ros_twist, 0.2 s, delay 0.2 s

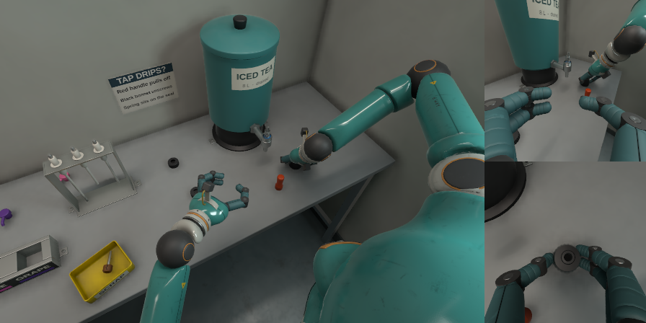R 425 -359 28, 36 -35 -86, -69 -72 0, 32, tips 0 -25 144, 12 23 146, -12 26 147. L 459 -78 171, 26 -93 -27, -96 -27 0, 36, tips 0 27 130, 12 -26 130, -12 -26 131. Base. Camera 174 204 756, 41 -47 -78, -74 -67 1

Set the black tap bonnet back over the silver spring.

right_twist: {linear: {x: 0.052, y: 0.041, z: 0.218}, angular: {x: -0.05, y: -0.02, z: 0.77}}
right_gripper: {position: 0.017}
right_thumb: {thumb_x: 0.000, thumb_y: 0.000, thumb_z: 0.000}
right_index: {index_x: 0.000, index_y: 0.000, index_z: 0.000}
right_middle: {middle_x: 0.000, middle_y: 0.000, middle_z: 0.000}
left_twist: {linear: {x: 0.000, y: 0.000, z: 0.000}, angular: {x: 0.00, y: 0.00, z: 0.00}}
left_gripper: {position: 0.036}
left_thumb: {thumb_x: 0.000, thumb_y: 0.000, thumb_z: 0.000}
left_index: {index_x: 0.000, index_y: 0.000, index_z: 0.000}
left_middle: {middle_x: 0.000, middle_y: 0.000, middle_z: 0.000}
cmd_vel: {linear: {x: 0.000, y: 0.000}, angular: {z: 0.00}}
